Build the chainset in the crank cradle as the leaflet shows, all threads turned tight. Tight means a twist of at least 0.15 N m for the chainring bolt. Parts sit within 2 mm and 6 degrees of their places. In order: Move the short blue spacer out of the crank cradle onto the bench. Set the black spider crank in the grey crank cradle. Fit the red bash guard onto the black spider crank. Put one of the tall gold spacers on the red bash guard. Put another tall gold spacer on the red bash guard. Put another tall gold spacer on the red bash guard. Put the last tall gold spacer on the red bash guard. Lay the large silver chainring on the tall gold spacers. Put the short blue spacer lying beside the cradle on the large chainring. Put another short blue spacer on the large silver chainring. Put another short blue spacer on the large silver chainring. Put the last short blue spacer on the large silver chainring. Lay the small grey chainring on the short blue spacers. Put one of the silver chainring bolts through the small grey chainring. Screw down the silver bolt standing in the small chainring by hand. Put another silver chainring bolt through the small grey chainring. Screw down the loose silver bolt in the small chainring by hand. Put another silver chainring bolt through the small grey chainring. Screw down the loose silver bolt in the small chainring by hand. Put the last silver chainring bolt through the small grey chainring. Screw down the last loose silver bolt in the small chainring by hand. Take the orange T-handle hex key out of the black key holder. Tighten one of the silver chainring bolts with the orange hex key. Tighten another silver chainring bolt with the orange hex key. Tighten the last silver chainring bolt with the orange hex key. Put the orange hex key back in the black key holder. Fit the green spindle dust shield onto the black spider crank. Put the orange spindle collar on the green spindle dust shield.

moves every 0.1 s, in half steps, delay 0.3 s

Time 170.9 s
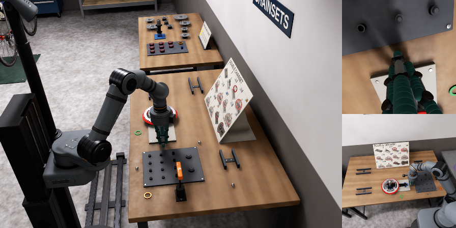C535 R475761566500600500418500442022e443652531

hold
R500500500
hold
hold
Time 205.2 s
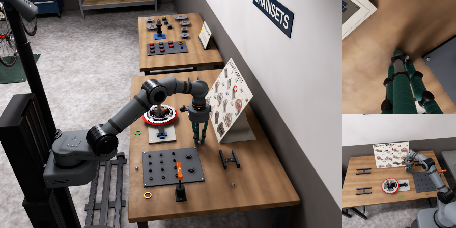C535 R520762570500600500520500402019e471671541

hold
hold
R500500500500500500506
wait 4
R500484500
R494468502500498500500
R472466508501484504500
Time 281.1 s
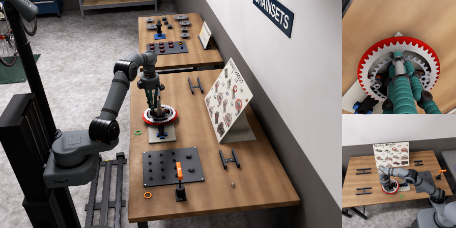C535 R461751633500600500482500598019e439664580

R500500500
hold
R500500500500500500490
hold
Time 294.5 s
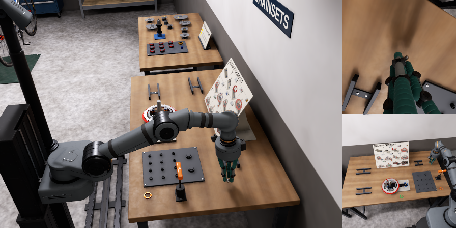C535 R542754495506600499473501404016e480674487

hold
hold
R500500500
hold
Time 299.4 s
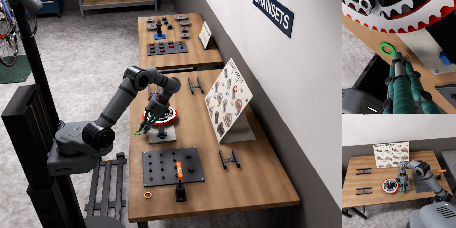C535 R450757589448585495585553507016e453662557

R507510502
R506502500500502500500
R506498500
R506496500
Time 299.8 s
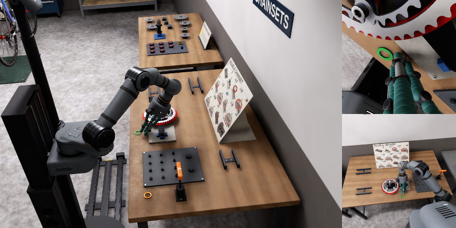C535 R451760590447585495585553507016e455665558

R503496500
R506494500
R507494499
R510494499
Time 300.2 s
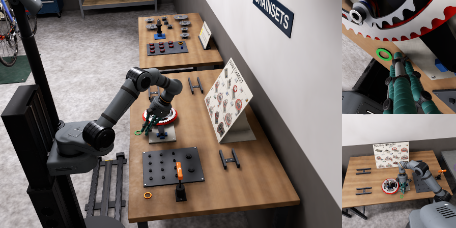C535 R452759590447585496584553507016e455665558

R511494501
R513496502
R511498501
R506496500
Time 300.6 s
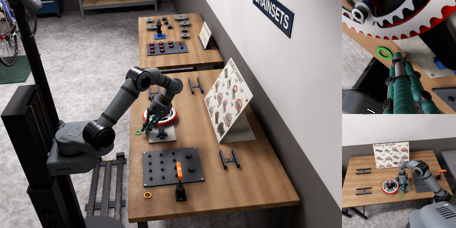C535 R453758590447585496584553507016e456664558

R503492500
R503490500500500497500
R500490500501500492500
R499494498501500483500
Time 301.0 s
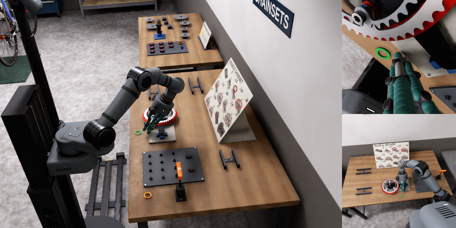C535 R455756590448585496585553507016e456664558

R499498498502500475500
R500500500502500469500
R500500500503500466500
R502500499501500465500
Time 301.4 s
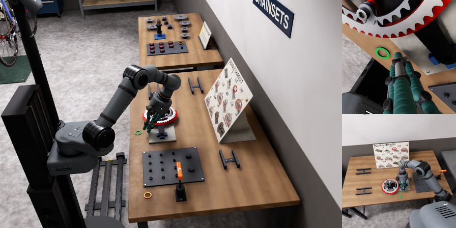C535 R455756590461592497592539507016e450659555

R502500499501500465500
R500500500502500469500e445480476
R500500500503500473500
R500500500503500482500
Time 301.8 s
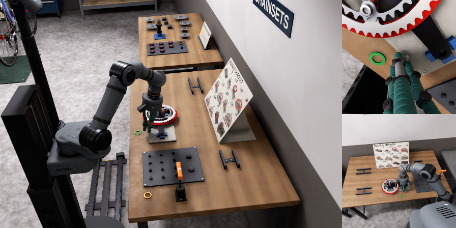C535 R455756590487599499599513508016e437652550

R501498502501500489500
hold
R500500500
R499500498500500500500
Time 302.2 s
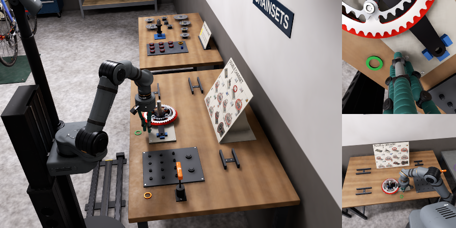C535 R455755590500600500600500508016e430649547

hold
R500500500
hold
R500496500498500504500
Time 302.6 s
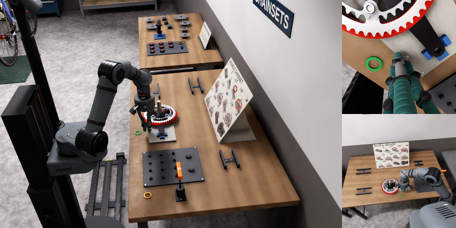C535 R455755590500600500600500508016e430649547

R496494498499500511500
R494496500499500520500
R492500499498498525500
R490500501498500531500
R489500499497500537500
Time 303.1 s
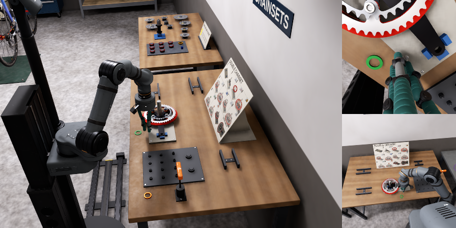C535 R454754590492600499599508508016e433650548

R487500498499500538500
R489500499497500537500
R490498501497500534500
R493502501498500525500
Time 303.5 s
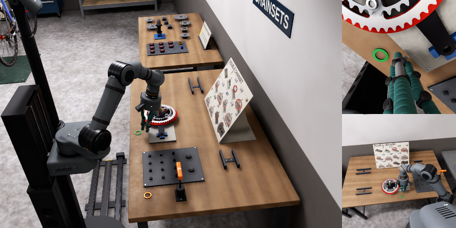C535 R452754590469595497595531508016e444655553

R496512498499500514500
R496516498500500506500
R499510498500500503500
hold
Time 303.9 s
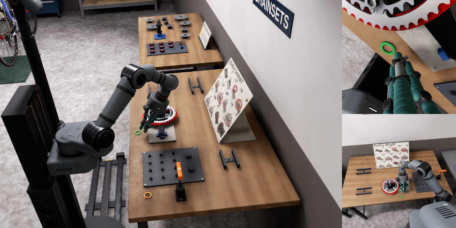C535 R450755589448585496585552507016e453661557

hold
R499500498
R500502500
R501512502
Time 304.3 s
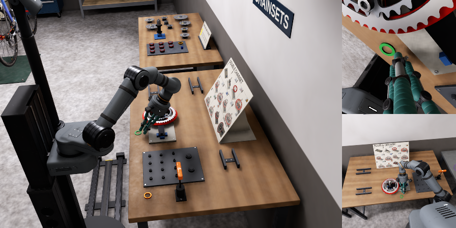C535 R450757589447585496584553507016e454663557

R505518503
R505516503
R507508502
R506502500
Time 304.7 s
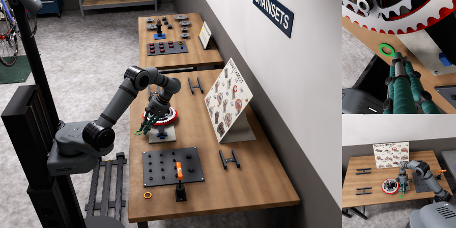C535 R451759590447585495584553507016e454664558

R504500502
R504498502
R506496500
R504494499
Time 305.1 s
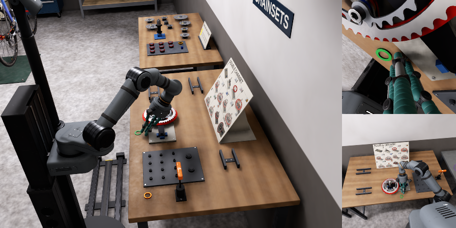C535 R452760590447585496584553507016e455665559

R507492499
R510492499
R513494500
R513498500
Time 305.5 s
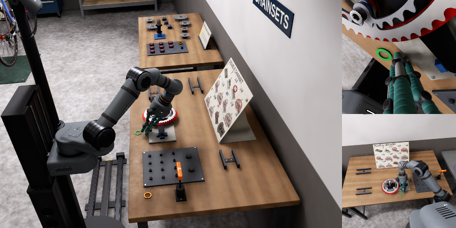C535 R452759590447584495584554507016e456665559

R513498500
R511496501
R508494501500500497500
R506490500500500494500
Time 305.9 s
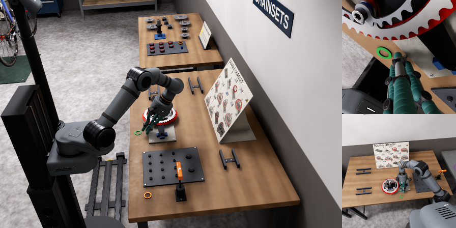C535 R454758590447584495584554507016e456665559

R502490499502500490500
R499494498501500483500
R499498498502500475500
R498498501502500469500
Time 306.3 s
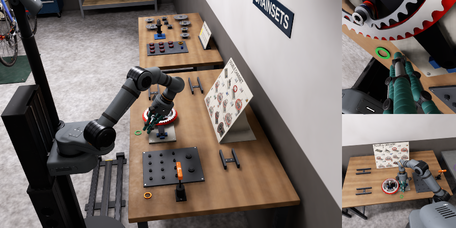C535 R455756590450587496586550507016e455662557

R500498500501500465500e438468474
R502500499501500465500
R502500499503500466500
R500498500502500469500
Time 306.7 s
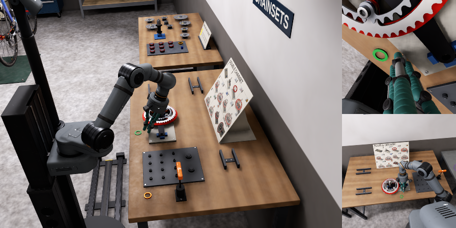C535 R455756590468595497594532508016e443655553

R500498500503500473500
R500500500503500482500
R500500500501500489500
hold
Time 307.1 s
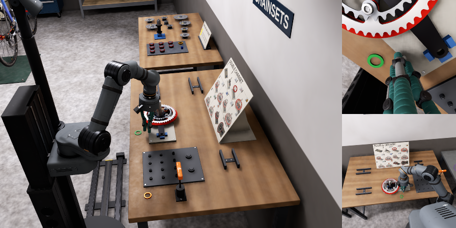C535 R455755590495600500600505509016e432650548

hold
hold
hold
hold
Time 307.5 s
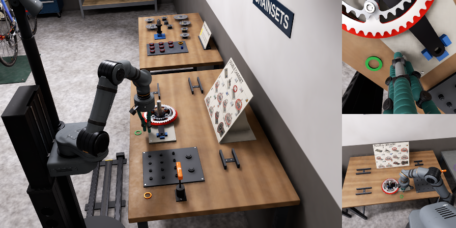C535 R455755590500600500600500509016e430649547

R502500499
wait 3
R500502500500500506500
R503504500499500514500
R506504500499500520500
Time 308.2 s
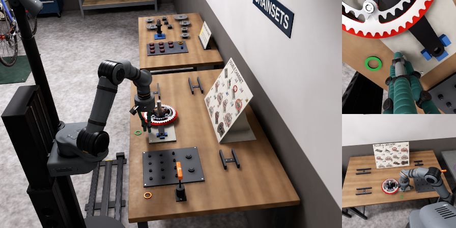C535 R456755590500600500600500509016e430649547

R504504502498500523500
R503504500499500517500
R502504499
R499504498
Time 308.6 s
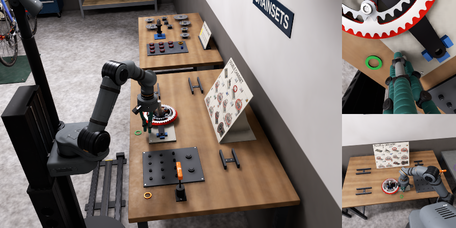C535 R456756590489599499599511508016e437652550

R500504500
R500504500
R500500500
hold
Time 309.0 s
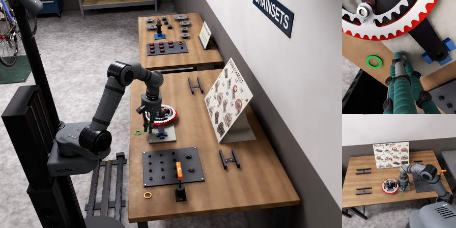C535 R456757590483599499598517508016e438653550

hold
hold
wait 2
R500500500500500500510
R500500500500500500506
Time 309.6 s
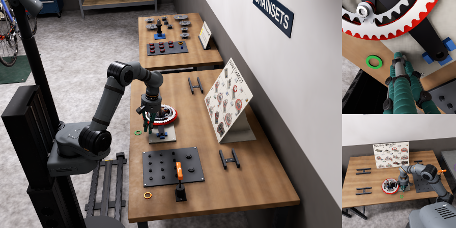C535 R456757590483599499598517508016e438653550

hold
hold
hold
hold
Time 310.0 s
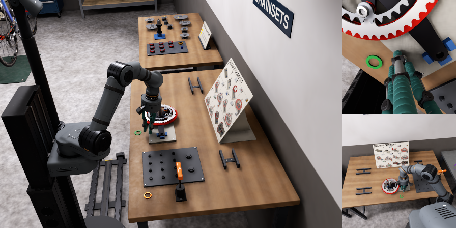C535 R456757590483599499598517508022e438653550

hold
hold
hold
R500500503
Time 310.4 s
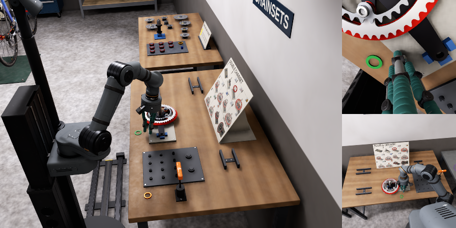C535 R456757590483599499598517508022e438653550

hold
hold
hold
R502500499500500494500
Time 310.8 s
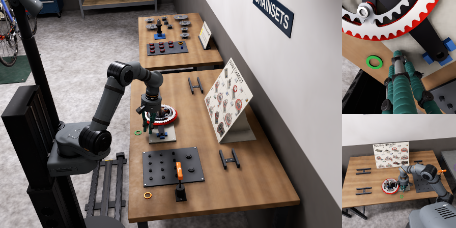C535 R456757590483599499598517508022e438653551

R504502499501500489500
R507502499500500484500
R510502497500500482500
R509500498501500483500
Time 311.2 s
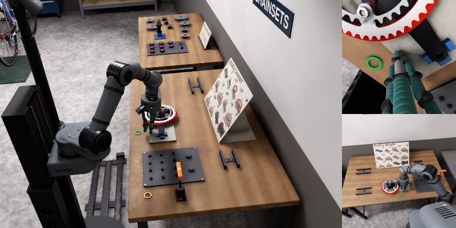C535 R457757590488599499599512508022e437652550

R504500499501500489500
R503500500500500494500
hold
hold
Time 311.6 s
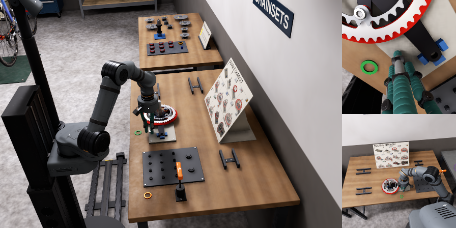C535 R459757590500600500600500508022e433651548

R498500501500500500487
hold
hold
hold
